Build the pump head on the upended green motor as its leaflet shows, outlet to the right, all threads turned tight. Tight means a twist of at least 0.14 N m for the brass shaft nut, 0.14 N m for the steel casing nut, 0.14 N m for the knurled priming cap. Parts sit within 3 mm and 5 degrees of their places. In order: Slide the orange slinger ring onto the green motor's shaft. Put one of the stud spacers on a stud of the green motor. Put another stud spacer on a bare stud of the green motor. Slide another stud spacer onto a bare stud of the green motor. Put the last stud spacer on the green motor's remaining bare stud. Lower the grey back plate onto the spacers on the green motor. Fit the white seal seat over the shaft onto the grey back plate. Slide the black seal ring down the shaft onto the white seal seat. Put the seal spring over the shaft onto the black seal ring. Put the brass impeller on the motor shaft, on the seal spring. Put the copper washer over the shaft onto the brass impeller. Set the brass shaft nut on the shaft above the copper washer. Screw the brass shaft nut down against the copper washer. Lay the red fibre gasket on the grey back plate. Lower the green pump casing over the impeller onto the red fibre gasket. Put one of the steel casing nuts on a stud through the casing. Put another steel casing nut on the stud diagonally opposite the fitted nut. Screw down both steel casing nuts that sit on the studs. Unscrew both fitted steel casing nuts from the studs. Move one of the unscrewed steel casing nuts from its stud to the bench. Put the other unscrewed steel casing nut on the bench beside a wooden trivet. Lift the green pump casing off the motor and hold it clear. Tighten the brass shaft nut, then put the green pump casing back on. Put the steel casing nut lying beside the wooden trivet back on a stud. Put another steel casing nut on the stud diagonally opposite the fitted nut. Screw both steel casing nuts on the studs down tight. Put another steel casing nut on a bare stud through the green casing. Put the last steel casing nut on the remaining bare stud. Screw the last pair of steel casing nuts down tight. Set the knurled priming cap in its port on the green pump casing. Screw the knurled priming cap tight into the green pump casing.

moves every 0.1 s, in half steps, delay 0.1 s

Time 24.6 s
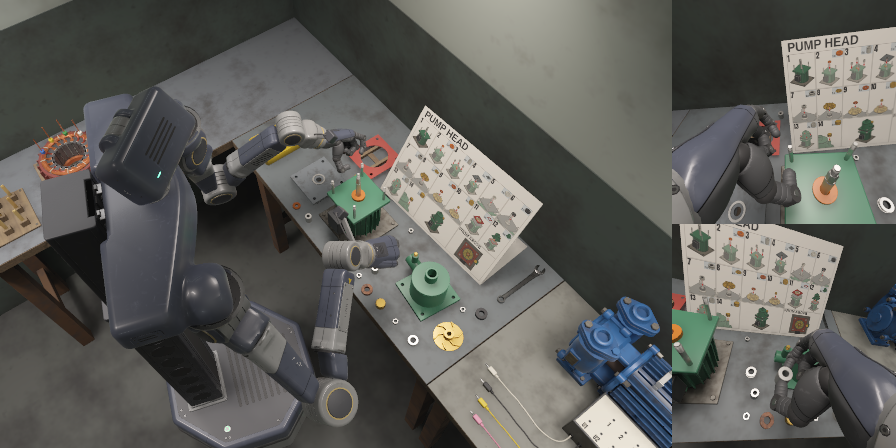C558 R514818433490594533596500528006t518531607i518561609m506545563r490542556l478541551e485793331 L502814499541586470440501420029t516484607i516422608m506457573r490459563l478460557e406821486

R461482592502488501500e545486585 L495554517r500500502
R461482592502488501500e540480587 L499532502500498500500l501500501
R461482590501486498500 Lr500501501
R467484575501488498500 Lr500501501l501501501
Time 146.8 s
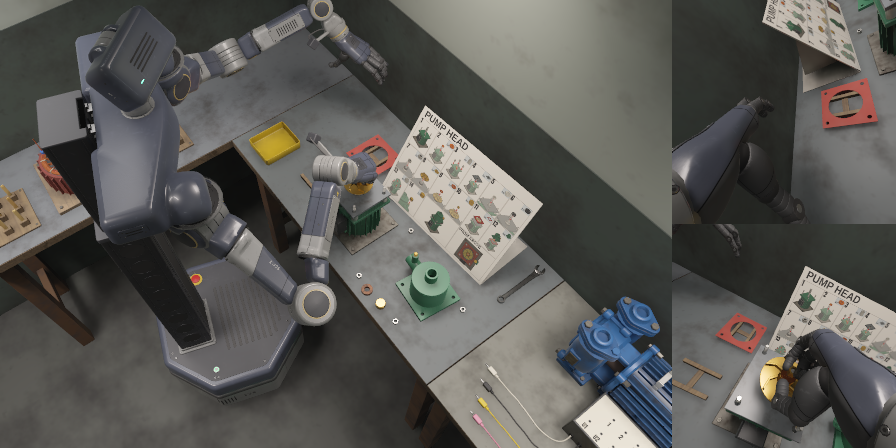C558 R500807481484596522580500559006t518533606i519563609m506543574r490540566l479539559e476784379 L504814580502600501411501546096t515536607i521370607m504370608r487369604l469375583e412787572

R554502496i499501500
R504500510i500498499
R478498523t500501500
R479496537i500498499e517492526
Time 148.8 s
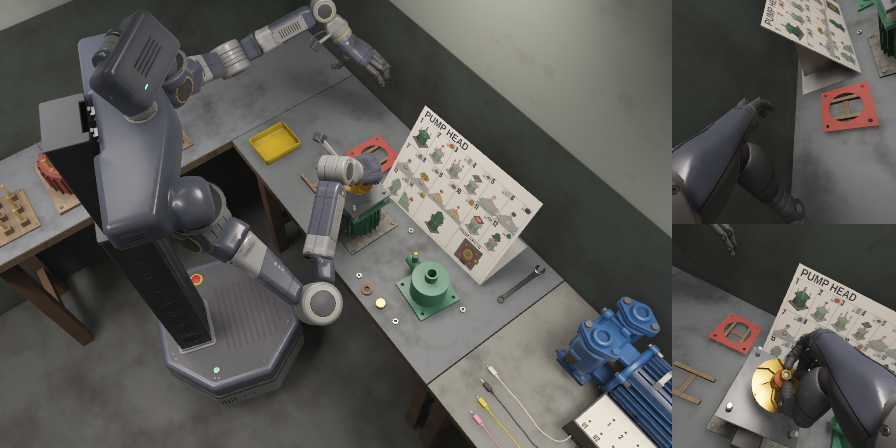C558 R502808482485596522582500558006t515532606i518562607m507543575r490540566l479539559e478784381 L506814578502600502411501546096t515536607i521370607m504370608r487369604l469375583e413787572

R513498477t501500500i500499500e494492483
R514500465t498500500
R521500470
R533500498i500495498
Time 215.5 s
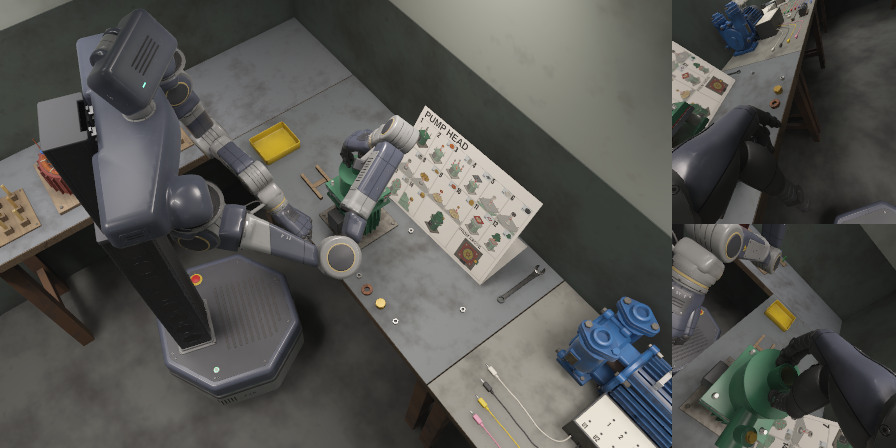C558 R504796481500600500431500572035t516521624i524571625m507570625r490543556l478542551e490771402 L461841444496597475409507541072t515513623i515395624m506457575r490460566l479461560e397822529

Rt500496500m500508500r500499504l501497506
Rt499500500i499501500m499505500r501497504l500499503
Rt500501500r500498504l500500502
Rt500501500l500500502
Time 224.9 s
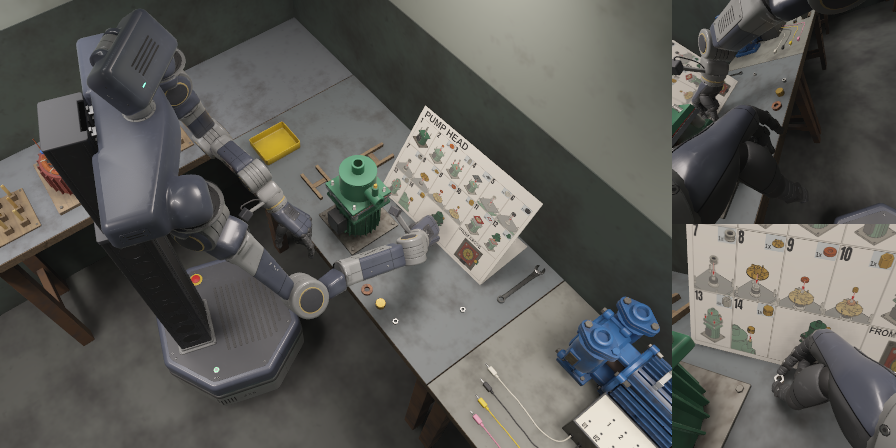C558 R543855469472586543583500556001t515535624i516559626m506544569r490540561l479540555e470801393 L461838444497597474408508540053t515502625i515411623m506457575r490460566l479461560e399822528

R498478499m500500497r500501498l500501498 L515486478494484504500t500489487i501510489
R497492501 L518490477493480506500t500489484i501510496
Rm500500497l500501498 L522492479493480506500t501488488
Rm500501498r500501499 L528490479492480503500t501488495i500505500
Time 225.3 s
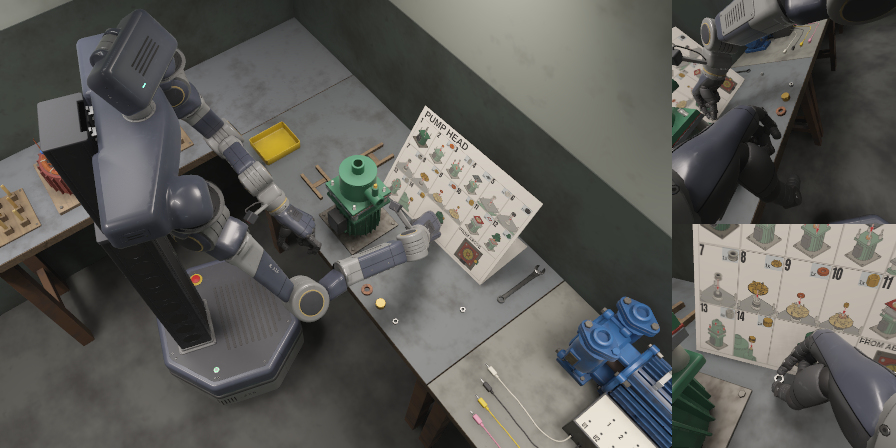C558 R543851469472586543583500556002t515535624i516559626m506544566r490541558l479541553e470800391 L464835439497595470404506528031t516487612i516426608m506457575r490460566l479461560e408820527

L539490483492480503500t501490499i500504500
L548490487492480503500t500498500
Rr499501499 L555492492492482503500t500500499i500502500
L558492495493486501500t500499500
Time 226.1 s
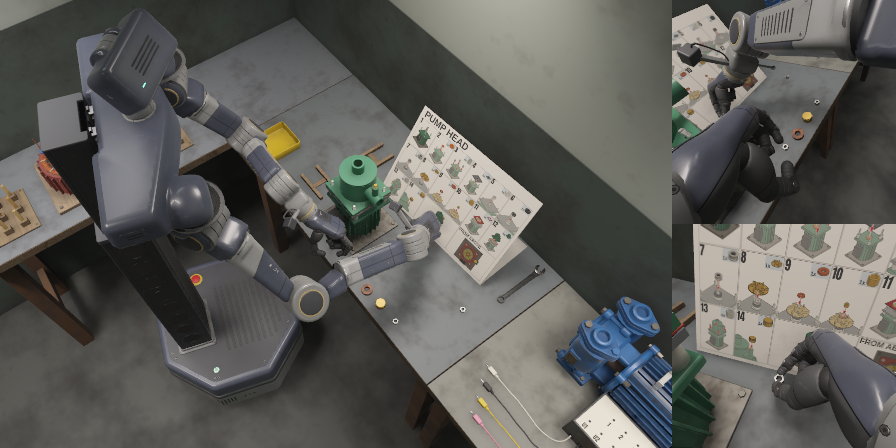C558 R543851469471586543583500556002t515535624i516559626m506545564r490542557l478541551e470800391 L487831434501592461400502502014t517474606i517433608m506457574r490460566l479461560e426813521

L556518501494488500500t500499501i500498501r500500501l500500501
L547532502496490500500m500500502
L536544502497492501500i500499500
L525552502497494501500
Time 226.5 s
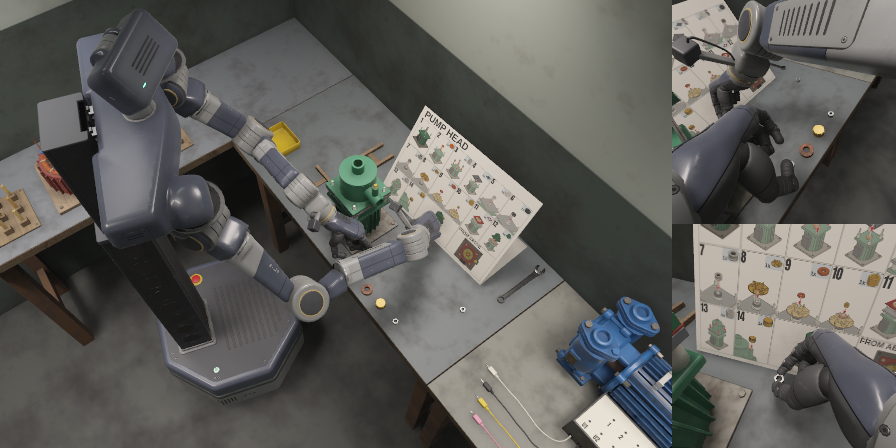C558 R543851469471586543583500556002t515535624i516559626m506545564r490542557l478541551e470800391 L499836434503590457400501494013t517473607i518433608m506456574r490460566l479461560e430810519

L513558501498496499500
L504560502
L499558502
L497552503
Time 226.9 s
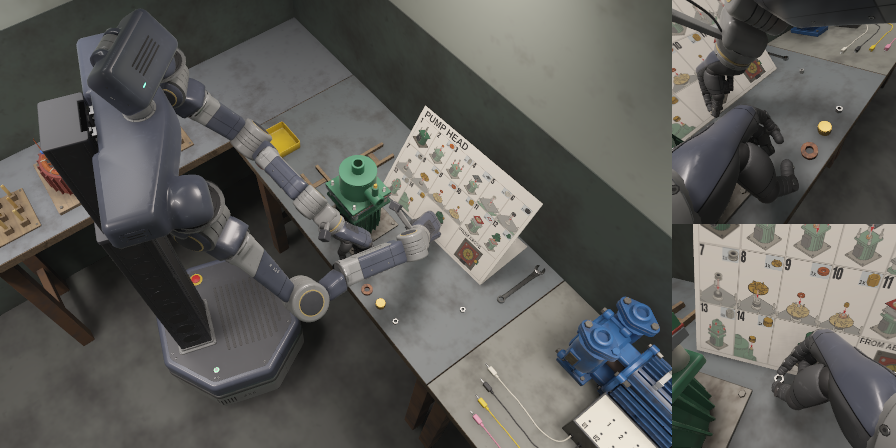C558 R543851469471586543583500556002t515535624i516559626m506545564r490542557l478541551e470800391 L504848434504590457400500491012t517473607i518433608m506457574r490460566l478461560e428812518

L497542501
L497530501
L497514501e504498502
L497502501
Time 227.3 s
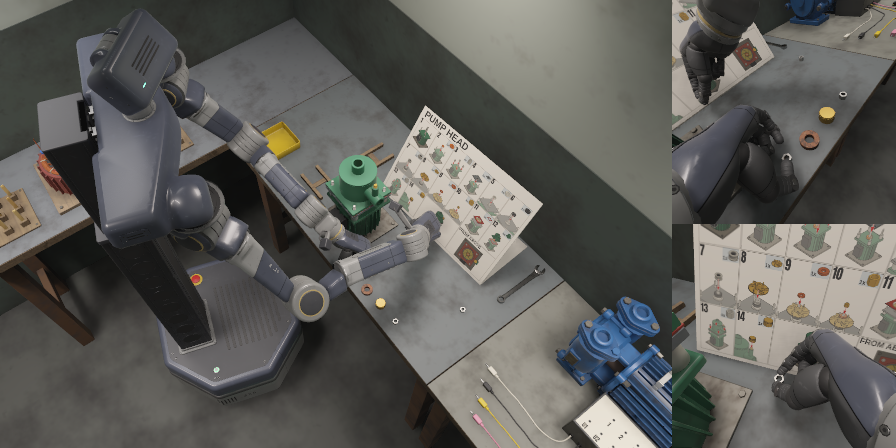C558 R543851469471586543583500556002t515535624i516559626m506545564r490542557l478541551e470800391 L503858434504590457400500491012t517473607i518433608m506457575r490460566l478461560e426813517

hold
hold
L496512498500496500500
L496524498500494500500t500496500i500504500
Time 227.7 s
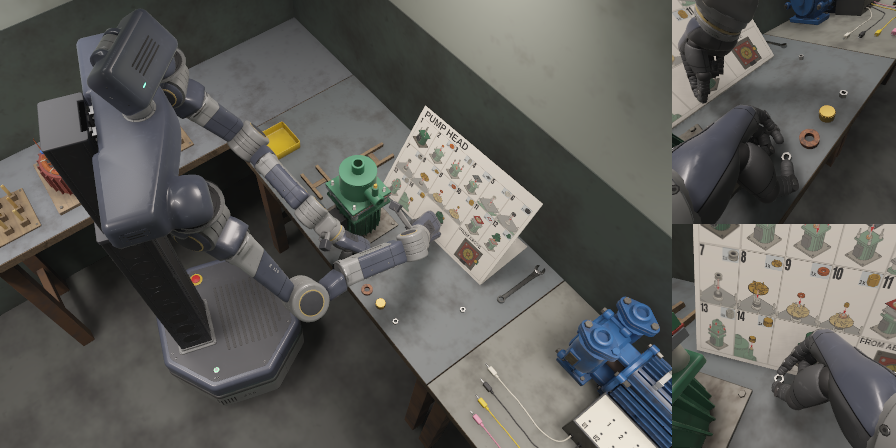C558 R543851469471586543583500556002t515535624i516559626m506545564r490542557l478541551e470800391 L503858434504590457400500491012t517473607i518433608m506457575r490460566l478461560e427813517

L496526498500496500500t500495500i500505500
L497518501i500505500
L497510501i501505500
Rt502507498 Li501505500
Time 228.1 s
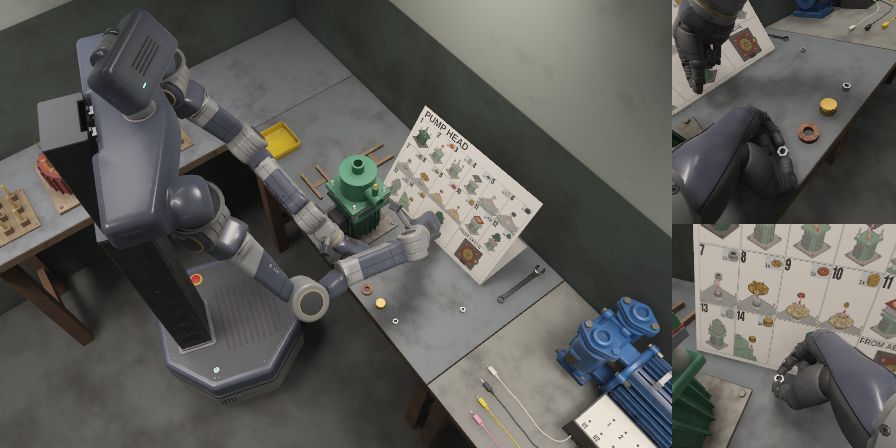C558 R543851469471586543583500556002t515535624i516559626m506545564r490542557l478541551e470800391 L503863434505590457401500488006t517468607i518437608m506457574r490460566l478461560e426813516

Lt500498500i500505500
Lt500497500i500506500
Lt500499499i500503498m500500499r500500499l501500499
Lt501495497i501506496m500500497r500500497l501500497
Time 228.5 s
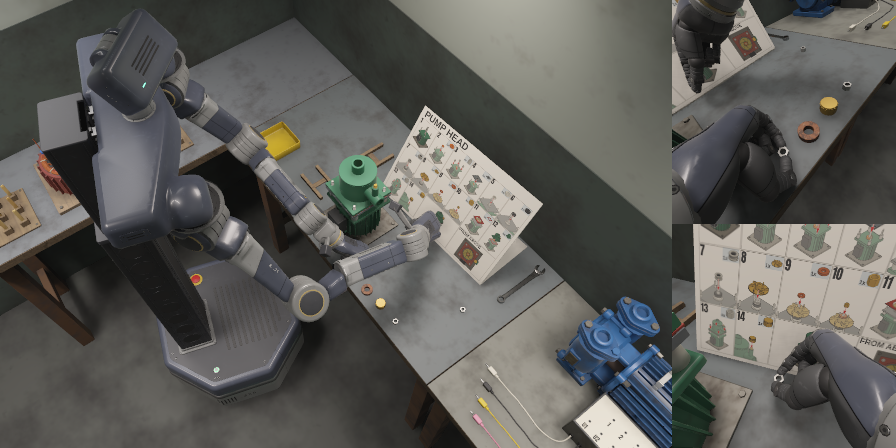C558 R543851469471586543583500556002t516535624i516558626m506545564r490542557l478541551e470800391 L503864434506590457401500488002t517467607i518442609m506457574r490460566l478461560e426813516

L497494501t501492495i502508494m500500497
L497464501t500495497i501505497m500500497r500500497l501500497
L497430501t500498498i501503498m500500497r500500497
L498406499m500500497r500500497l500500498
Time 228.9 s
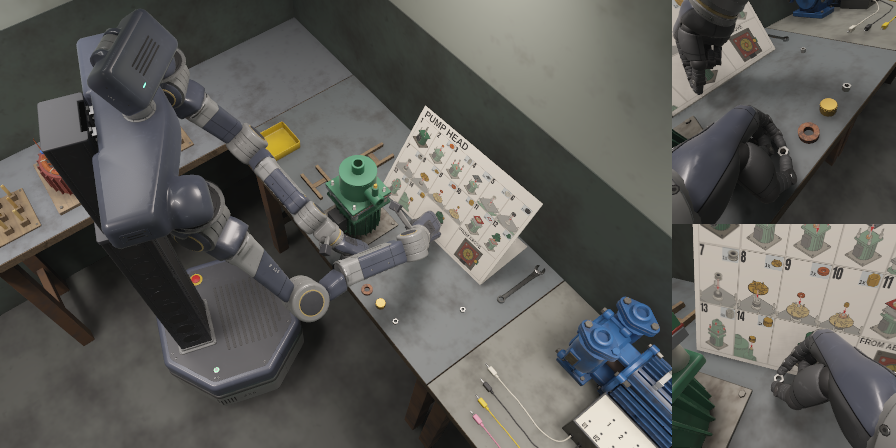C558 R543851469471586543583500556002t516535624i516558626m506545564r490542557l478541551e470800391 L503859434506590457401500488002t518466606i519442608m506457570r490460563l479461556e426813517

L500396500m500500497r500500497l500500498e527482507
L499392502t500497498i501505497m500500497r500500497l500500498e535476505
R497492501 L497392501t500496498i501506497m500500497r500499497l500499498e536472502
R497460501 L497392501t500495498m500500497l500499498e538470498
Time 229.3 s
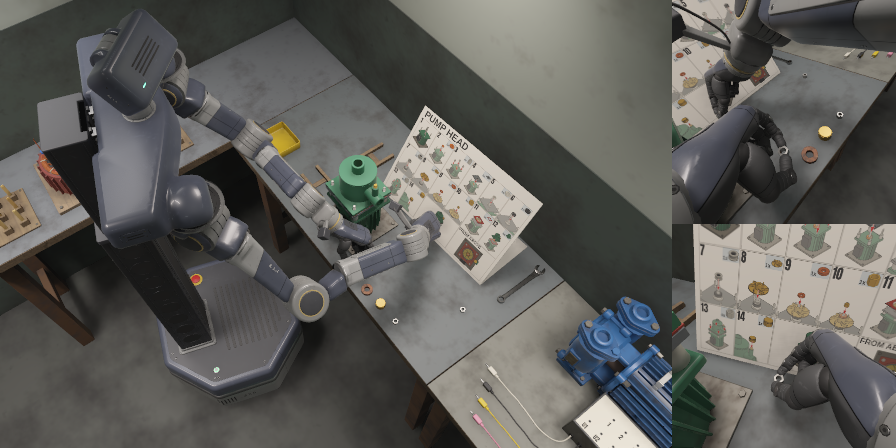C558 R543851469471586543583500556002t516535624i516558626m506545564r490542557l478541551e470800391 L503839434506590457401500488002t518466606i519442608m506457567r490461559l479460554e430810517

R497424501 L497392501t500494497i501508496m500499498e542466493
R497400501 L497392501i501508495m500499498r500499499l500499499e544462492
R497388501t500509498i501490497 L498394506m500499499l500499499e542458493
R497384501t501510497i502489496m500500499r500501499 L500398526499502502500t500491496i502510495m500499499r499499499e535462505
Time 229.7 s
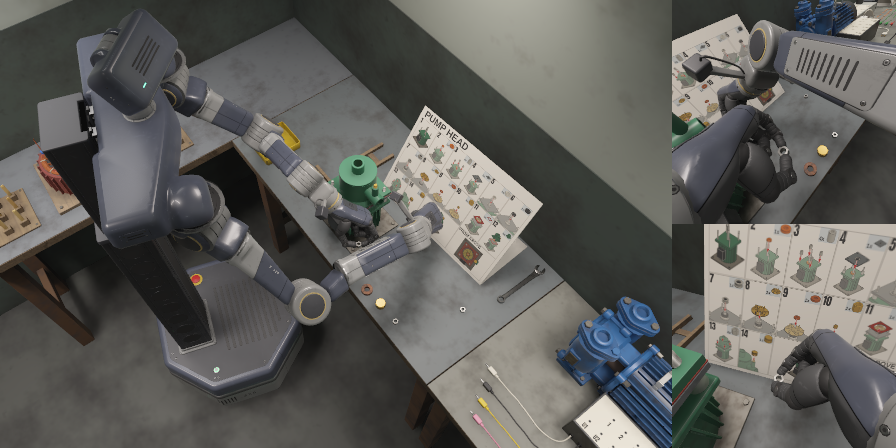C558 R543837469472586543583500556002t516535624i516558626m506545564r490542557l478541551e472796387 L503816434506590457401500488002t518466606i519442608m506456564r490459557l478459552e439803516

R496384500t501512496i502487495 L501406546499506502500t499494498i501508497r499499499e527468519
R496386500t501514495i502486495 L502426570500508500500t499495498i501507497r500499499e515480538
R495386502t501516494i502485494 L503446588500512500500t500494497i501507496r500498499e500492552
R487386501500504500500t502517494 L505464599500514500500t501493496i502508495e489500560
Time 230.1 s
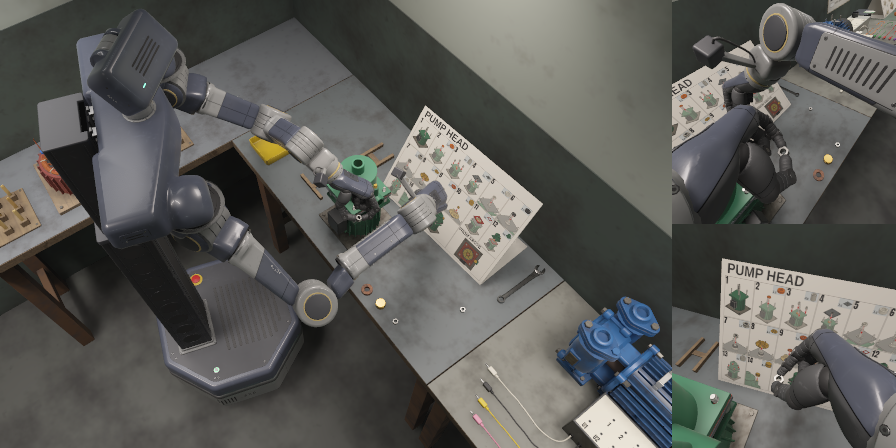C558 R543812469472586543583500556002t516535624i516557625m506545563r490543556l478541551e477786383 L504797443504590456400500491002t518466606i518443608m506455563r490458556l478458551e445796520

R476392497500508500500t501511496i502489496 L505474604500514500500t500494497i501508496e481504562
R451416489500520500500t501509497i501491497l500501499 L505478605500514500500t500497498i501505497e479504558
R426444481502530501500t501511497i502489496 L505478605500514500500e478500554
R412474477502536501500t501510497i501491496 L505478604500512500500r500500501e479496552
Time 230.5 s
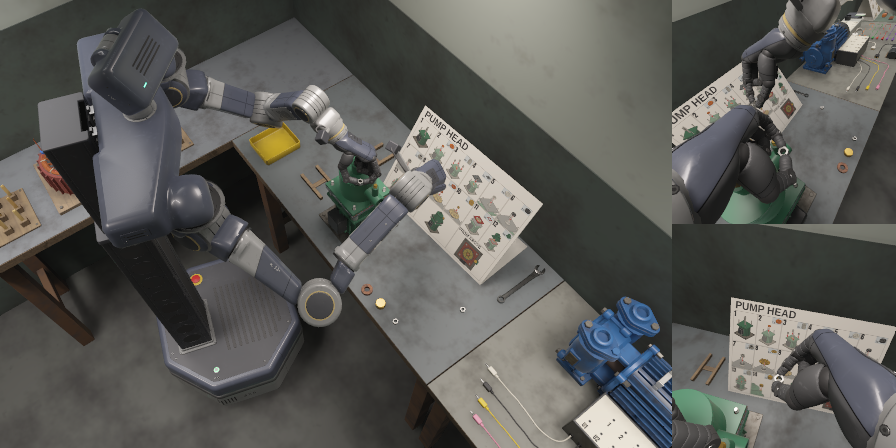C558 R537790468476586545587500549002t515535624i516558625m506545563r490543556l478542551e479777377 L505790465499590456400500501002t518466606i518442608m506455563r490457556l478458551e441797533

R409496478500538500500t502512497i502489496 L505480604500512500500m500500501
R414506482499538502500t502514496i502488496 L507492606500514500500
R422508486499538502500t502515495i503486495 L506510602500514500500
R430508487499538502500t502516494i503483494 L504544581500510500500t499496498i500506497
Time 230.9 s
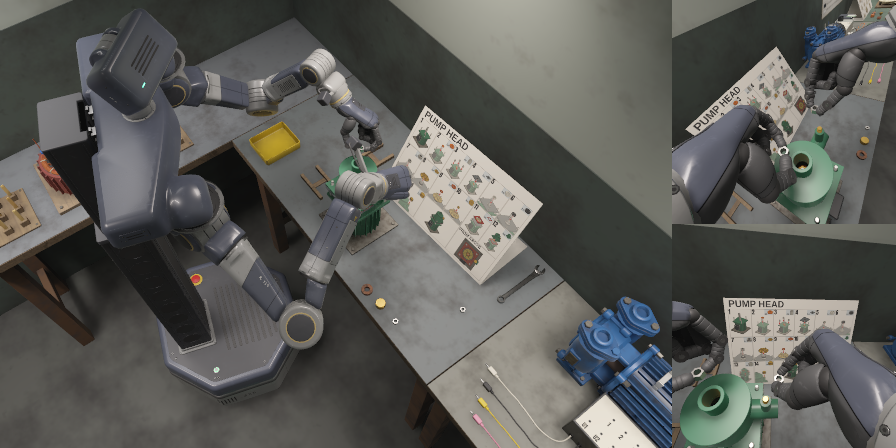C558 R519787463489586550597499522002t516535624i516558625m506545563r490543556l478542550e470781368 L506787488495590456401500511002t518466606i519442608m506455563r490457557l478458551e436797544

R438508488500538500500e494508500 L501576556500506500500t500495498m500500499
R447508492499538502500e510502508 L499594528t500494497i501508496r500500499
R455508495499538502500e521500522 L499598508t500493497i502509495
R465508496500538500500e530500534 L497586501t500492496
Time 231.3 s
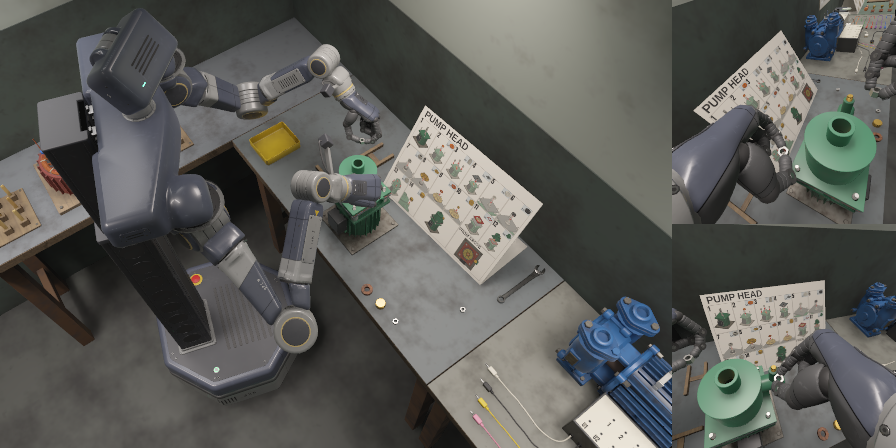C558 R506789460504586552600499493001t516536624i516558626m506545563r490543556l478542550e468784367 L507801501493590456401500517002t518466606i518442608m506455563r490457556l478458551e426804546

R472510499500538500500e535500542 L497566501t500493497
R475518503499538502500e537502552 L497536501t500494497i501508496
R479532504499536502500 Lt500497498i501505497
R481560503497528501500
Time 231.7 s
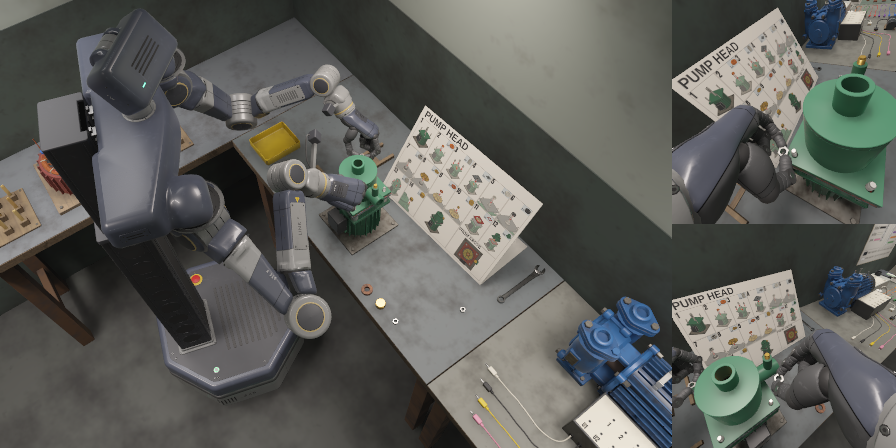C558 R501791459519585549594500465001t516536624i516558626m506545563r490543556l478542550e474784375 L507816501493590456401500517002t518466606i519443608m506455563r490457556l478458551e419810542

R487582501498522499500t501513496i502486495e483534510
R491582501500512500500t501508498i501491497e475528492 L499498497m500500501
R496566500t501506498i501493497l500500501
R498538499t501508498i501491497
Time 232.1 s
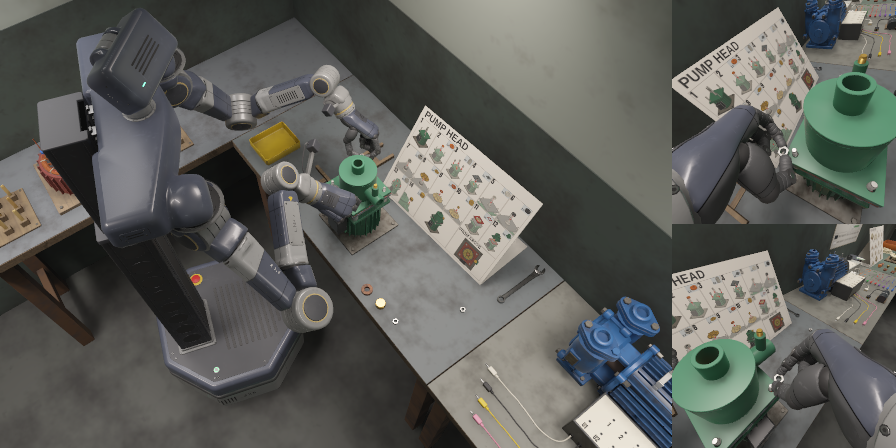C558 R498806460526585545587499450002t516535624i516558626m506545563r490543556l478542550e472790379 L507816501493590457401500517002t518466606i519442608m506455563r490457556l478458551e419810542

Rt501507498i501493498 L497498501500502500500
hold
Rl501499500 L499498502500500500500
R499498502 L499498497
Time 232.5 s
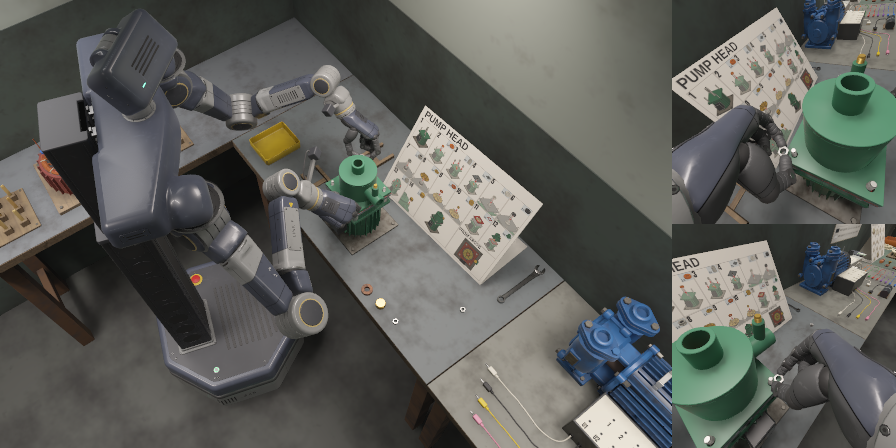C558 R498811460526585545587500450002t516534624i516558626m506545563r490543556l478542551e470792377 L507816501492590457402500517002t518466606i519442608m506455564r490457556l478458551e420810542

R507498509496500498500 L497496486502500494500
R512500518494500498500 L496496477504500491500
R507500514 L497498481
R502502505 L497502492
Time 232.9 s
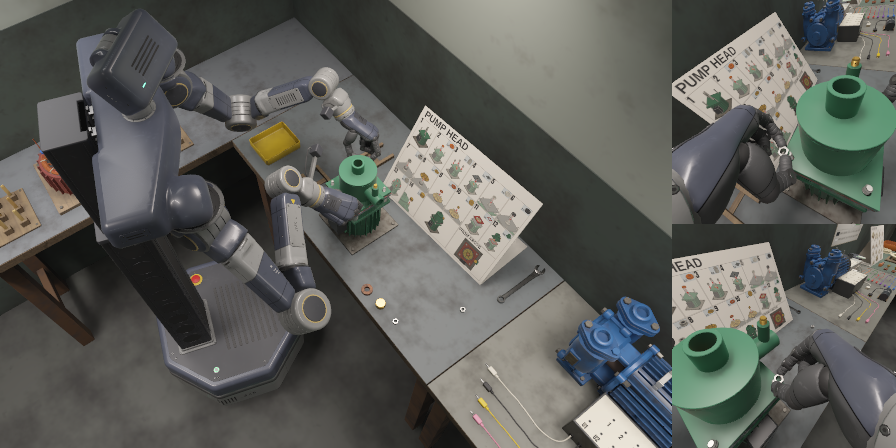C558 R500811462527586543587498450002t516534624i516558626m506545563r490543556l478541551e472792380 L507815499496591458402503517002t518466606i519442608m506455564r490457556l478458551e419811541

R498506499 L496508498
R498512499 L498512499
R498514499 L498512499
R498512499 L497512501
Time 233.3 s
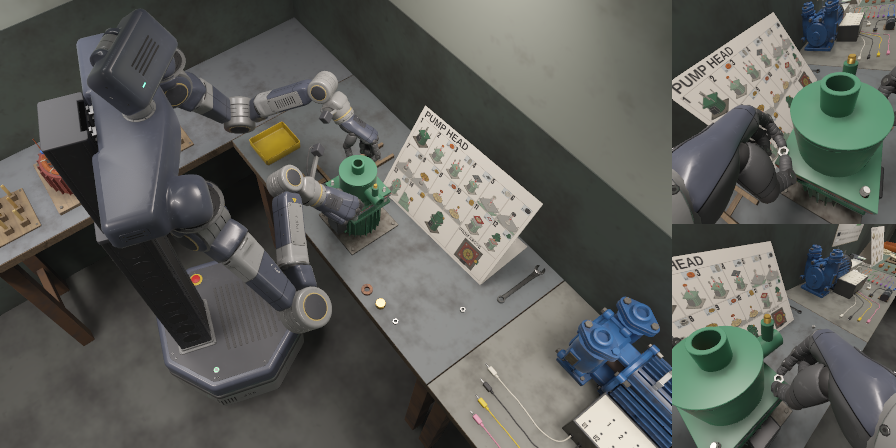C558 R501813462527586543587498450002t516534624i516558626m506545563r490543556l478541551e472792380 L507817498496591458402504517002t518466606i519442608m506455564r490457556l478458551e418812541

L497508501
hold
R498500499t501509497i501492497
Rt500508498i500493498
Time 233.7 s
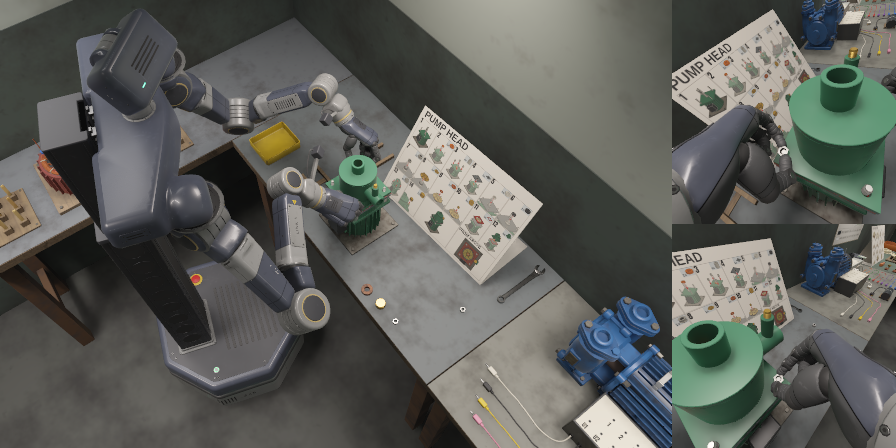C558 R500815462527586543587498450002t516534624i516558626m506545563r490543556l478541551e471793380 L507819498496591458402504517002t518466606i519442608m506455564r490457556l478458551e418812540

Rt500506498i500495498 Lt500497499
Rt500502500i500498500 Lr500500501
Rt500499500i500501500 Li500506497
Rt500498500i500502500
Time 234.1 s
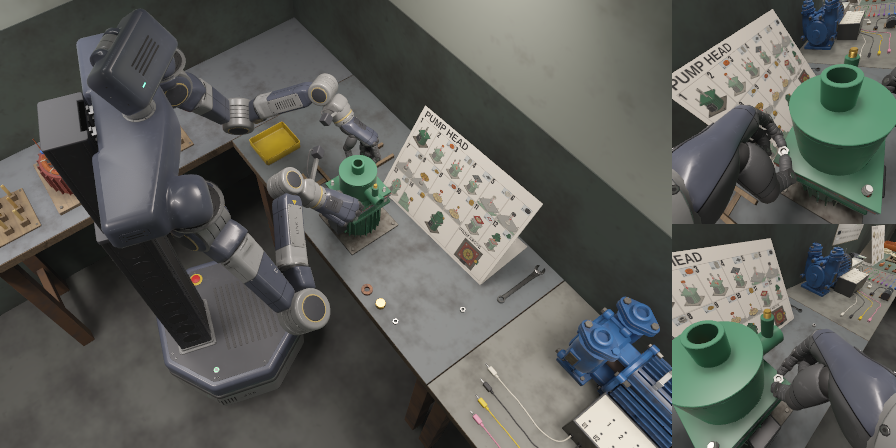C558 R501815462527586543587498450003t516533625i516558626m506545563r490543556l478541551e471793380 L507819498496591458402504517002t518466606i519442608m506455564r490457556l478458551e418812540

Rt500497500i500503500
Rt500496500i500505500 Lt500495498i501507496m500500499r500500499
Rt500495500i500506500m500498503r500498503l500500503 Lt500497499i501506497
Rt499497500i499505500m500497505r500497504l500499503
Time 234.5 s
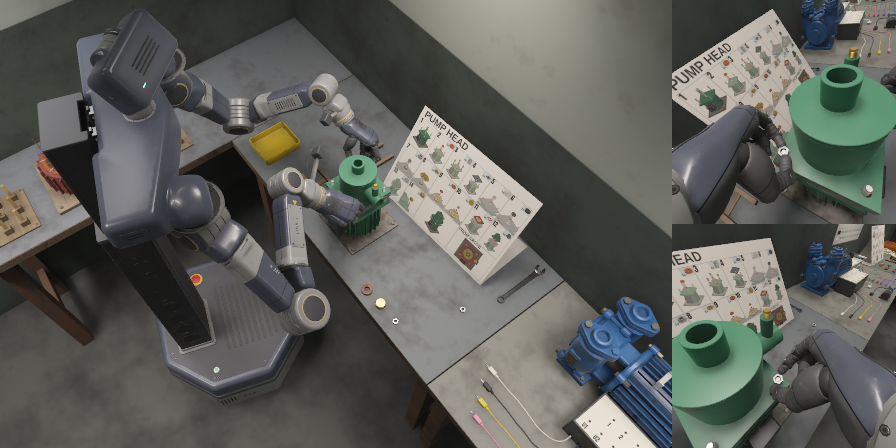C558 R501815462527586543587498450010t516529625i516563626m506545563r490543556l478541551e471793380 L507819498496591458402504517002t518466606i518442608m506455563r490457556l478458551e418812540

Rm500501506r500498506l501498506
Rm500500505 Lt500496498i501507496
Rl500500503 Lt500495498
Rm500500502r500500502l500500502 Lt500494497i502508495
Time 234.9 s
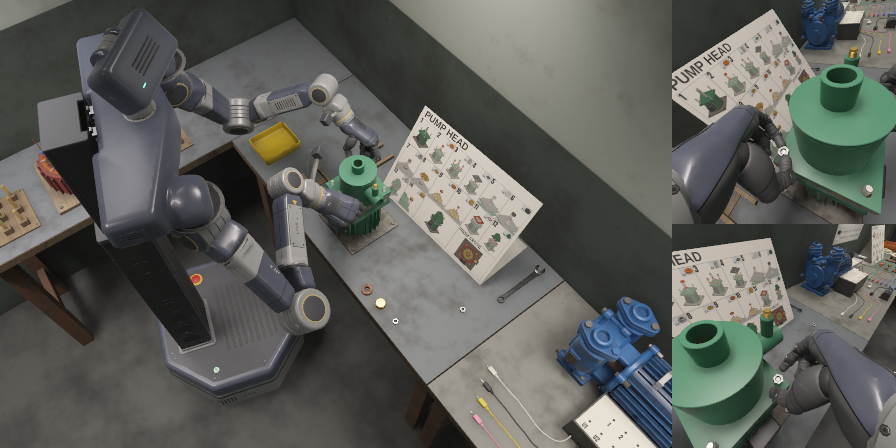C558 R501815462527586543587498450013t515527625i515567626m507543570r490540563l479539557e471793380 L507819498496591458402504517002t518466606i518442608m506455563r490457556l478459551e418812540

R498496499m500500502r500500502 Lt500493497i502509495
R501476492m500500502r500500502e507486494 Lt501492496i502510494
R507458477503500497500m500500502r500500502l501500501e502476475 Lt501493497
R518476449510496496500m500501502e462470422 Lt501492496
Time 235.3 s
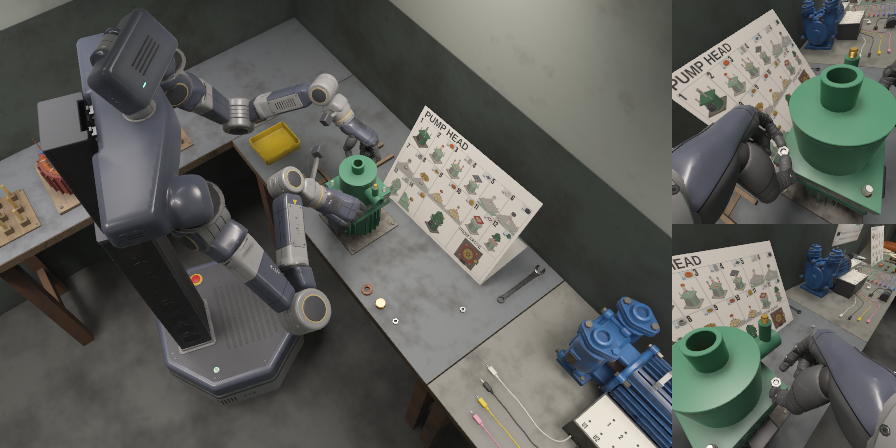C558 R501811461527586543587498450013t515527625i515567626m507543572r490540565l478539559e471792379 L507819498496591458402504517002t518466606i518442608m506455563r490457556l478459551e418812540

R528504425515494495500e413472380
R526518420515494495500e391476387
R521516433512494496500
R512510460508496497500 Lt500494497i502508495
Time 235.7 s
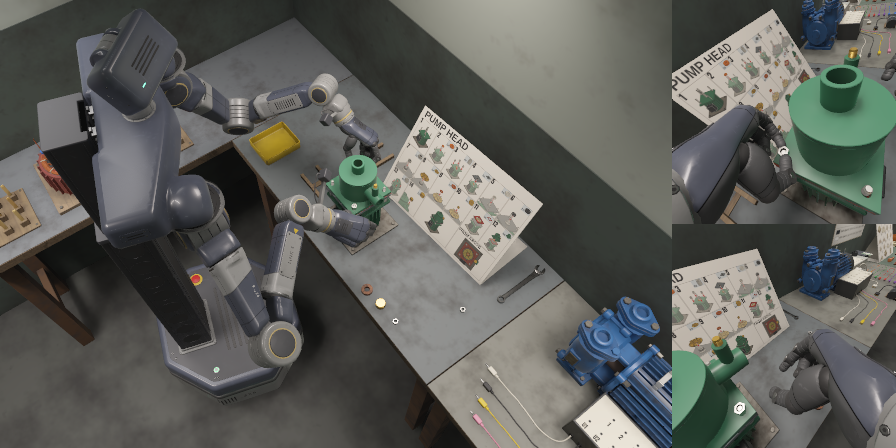C558 R507812446528580552589500454013t515527625i515567626m507544574r490540566l479539560e456786359 L507819498496591458402504517002t518466606i518442608m506455563r490457556l478459551e417812540

Lt500493497i502509495
R498500499 Lt500492496i502510494
Li502511494
Lt500495498i501508496
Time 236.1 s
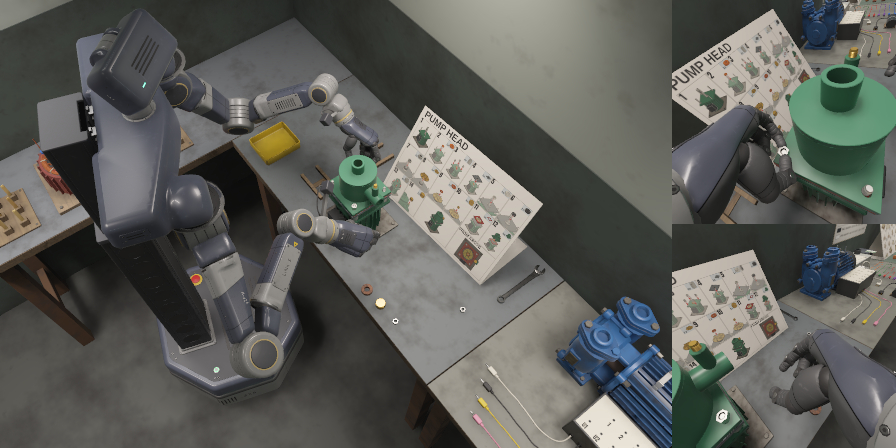C558 R508813443528579555589500455013t515527625i515567626m507544574r490540566l479539560e447784353 L507819498496591458402503517002t517466606i520443608m506455563r490457556l478459551e418812540

Rt500498501i500504501
Rt500487502i499515502
Rt500473501i500528500 Li501508495
Rt500467498i500531497
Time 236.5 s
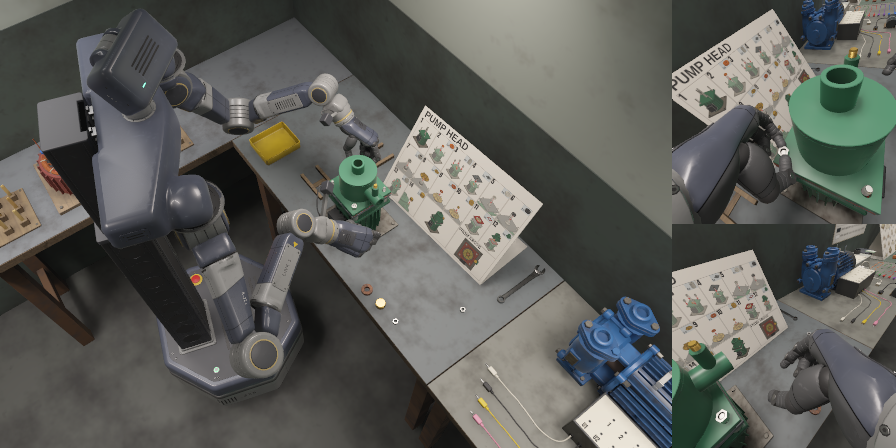C558 R508813443528579555589500455027t515519626i514578627m507544574r490540566l479539560e447784353 L507819498496591458402504517002t517466606i518443608m506455563r490457556l478459551e418812540

Rt500475496i501522496
hold
hold
hold
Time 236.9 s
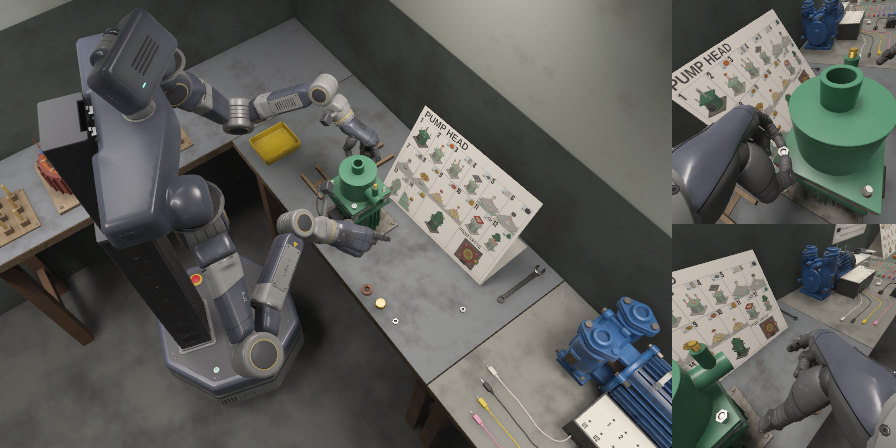C558 R508813443528579555589500454070t515489623i515605624m507544574r490540566l479539560e448784353 L507819498496591458402504517002t517466606i518443608m506455563r490457556l478459551e418812540

hold
Lt501493497i502509495
Li502510494
Lt501492496
Rt500502501i500498501
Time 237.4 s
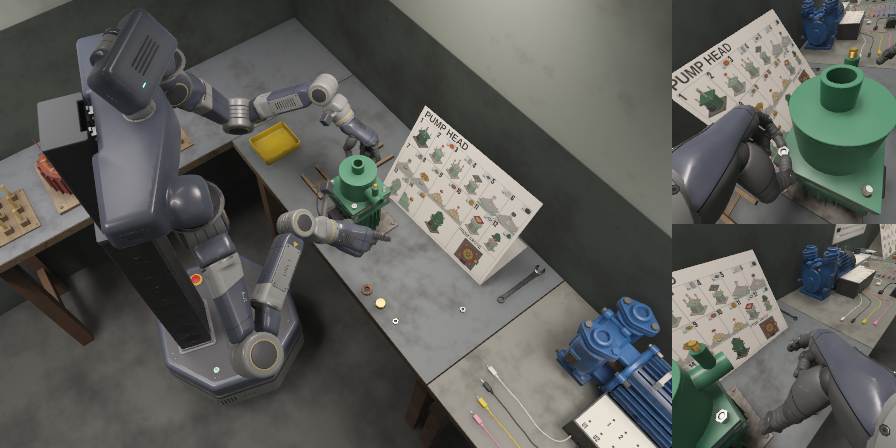C558 R508813443528579555589500454071t515488623i515605624m507544574r490540566l479539560e448784353 L507819498496591458402504517002t517466606i518443608m506455563r490457556l478459551e418812540

R496498505t500514501i499485501 Lt500496498i501505497
R496498509t501516499i500482497 Lt500501500i501500500
R494498515t500512497i500487494 Lt500502500i500498500
R493500517t500508493i501488484 Lt500503500i500497500
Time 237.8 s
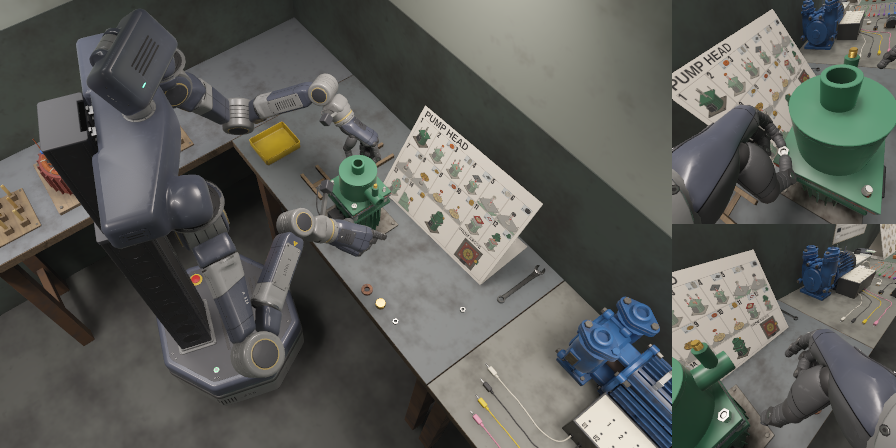C558 R508813444528579555589500455052t515501624i515590624m507544574r490540566l479539560e448785353 L507819498496591458402503517003t517466606i519442608m506455563r490457556l478459551e418812540

R492498519t501511486i501489487 L497490501496500500500t500504500i499496499
R492498519t501511486i501490491 L497480501490500503500t500506500i499492499m500501503r500501502l500501501
R491498522t501511490i501490497e523506518 L499476502483500506500t500503500i499494500m500501506r500503504l501503503
R491500522t501510496i501494499e525506519 L499480502475500507500m500500506r500502506l501502505
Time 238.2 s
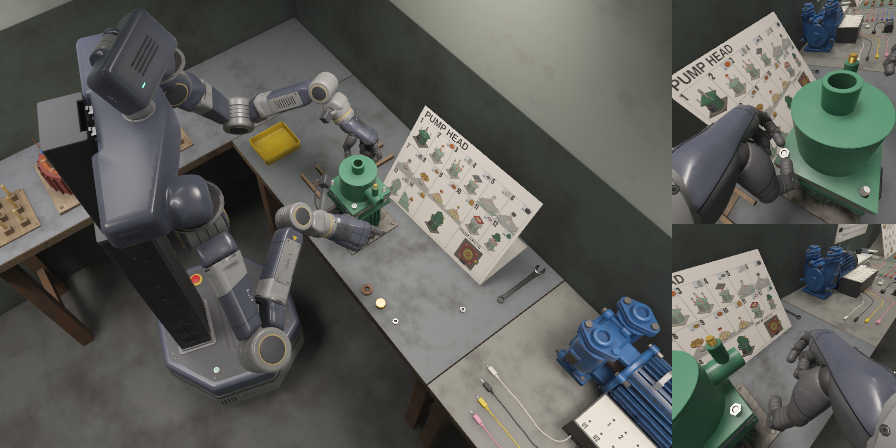C558 R507813448528579555589500454028t516516609i516574608m507544574r490540566l479539560e453787358 L507816498495588454402503517012t517473606i518435608m506456565r490458557l478459552e418811541

R490500524t501505499i501495500 L497486501475500507500m500500506r500501504
R490500524t500502500 L497492501480500507500m500500505l500500502
R488498523i500498500 L497494501488500504500m500501504r500500502l500500502
R490498524t500503500
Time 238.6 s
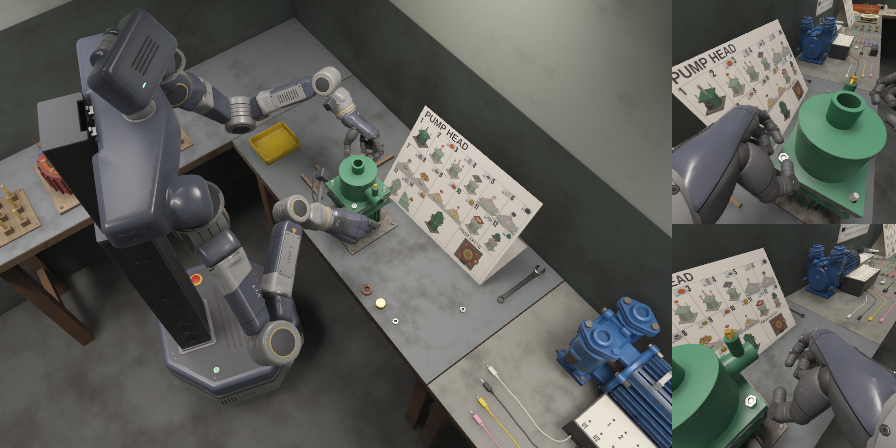C558 R505813452528579555589500454018t517523607i517568608m507544574r490540566l479539560e456789361 L507813497490580441401501517013t517473606i517433608m506456572r490460562l479461556e419811541

R490498524t501504500 Lr500500502l500500502
R490500524t500502499i500497499 Lr500500502
R491500522t500502500i500499500e521504523 Lr500500502l500500502
R492500520t500502499i501497499r500500499l500500499
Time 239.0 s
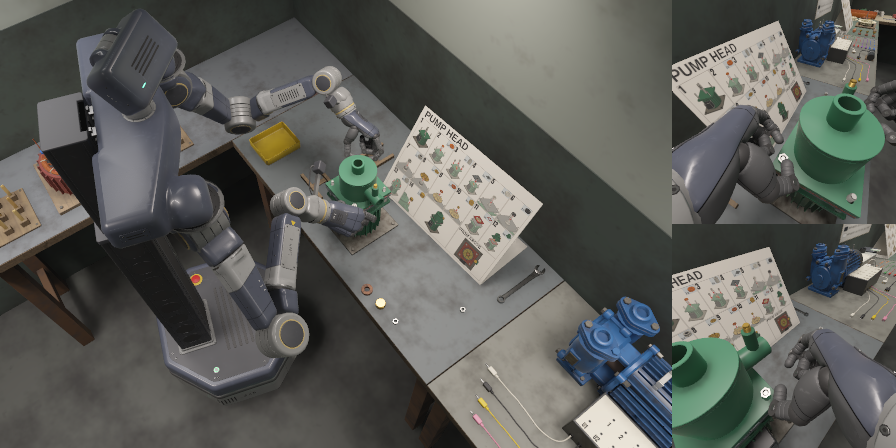C558 R504813458528579555589500454014t517526606i517566607m507544574r490540566l479539560e460792367 L507813497490579439401501517013t517473606i517433608m506457574r490460565l478461558e419812541

R492498519t500501500i500501500r501500500l500499500
R491498516r500500501
R492498514i499502501r500500501 L498498499
R495500513
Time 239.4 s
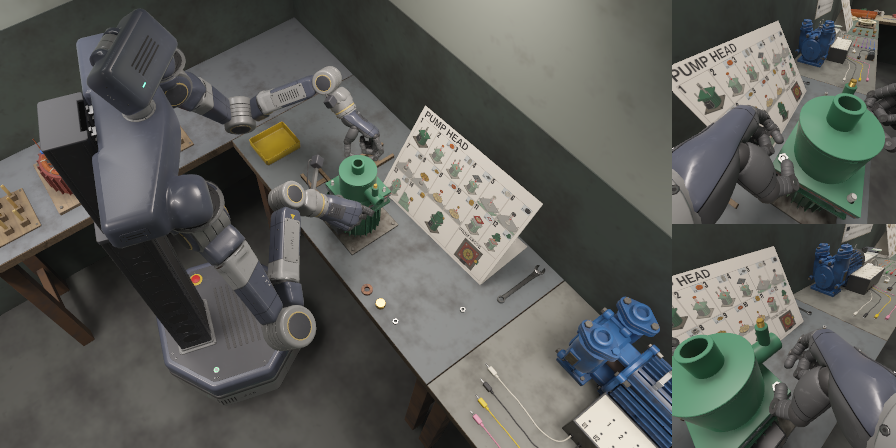C558 R502813462528579555589500455012t517528606i518566607m507544574r490540566l479539560e463793371 L507813497490579439401501517013t517473606i517433608m506457574r490460566l478461560e418811541

R495500511l500501500
R496498509
R496498505
hold
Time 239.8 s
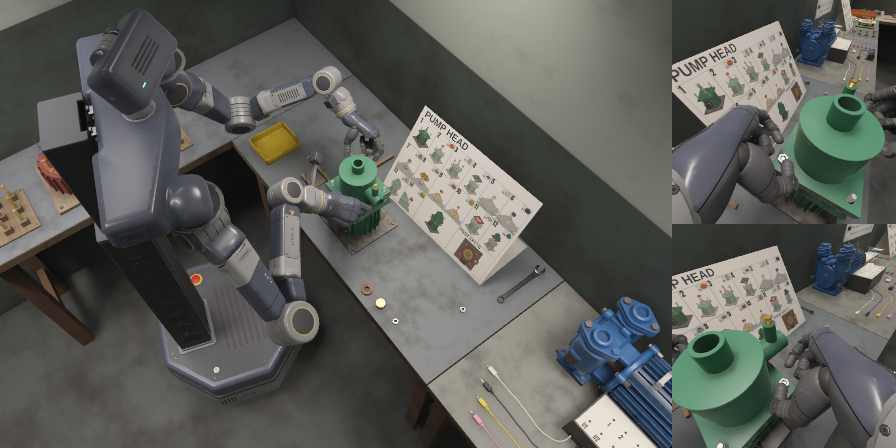C558 R502813464528579555589500454013t517528606i517567608m507544574r490540566l479539560e465795374 L507813497490579439401501517013t517473606i517433608m506457574r490460566l478461560e419811540

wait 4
L498500499
hold
L496500498
hold
hold
